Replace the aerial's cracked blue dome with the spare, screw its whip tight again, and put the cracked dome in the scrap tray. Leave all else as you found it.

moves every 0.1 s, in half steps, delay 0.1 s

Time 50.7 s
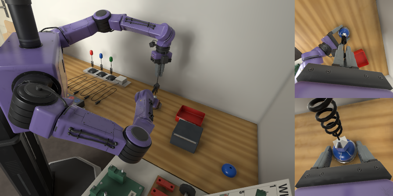C535 R526653457533564569590500457071e500603337 L526604455500600499581500558010e448548488

L499500503501334502500e493460475
L499500503501336502500
L499500503501336502500e494462470
L501500502500336500500
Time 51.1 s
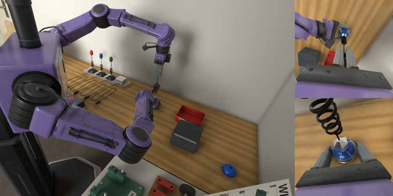C535 R526653457533564569590500457071e500603337 L526604455500600500518500598010e447543485

L501500502502334499500e493464469
L501500502502334499500
L501500502500334500500
L498500501500334500500e493466458
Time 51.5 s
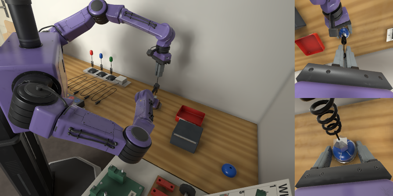C535 R526653457533564569590500457071e499603337 L526604455500600500437500577010e446538480

L500500500500334500500
L500498500500334500500e495474455
L501500502500334500500
L501498502500342500500
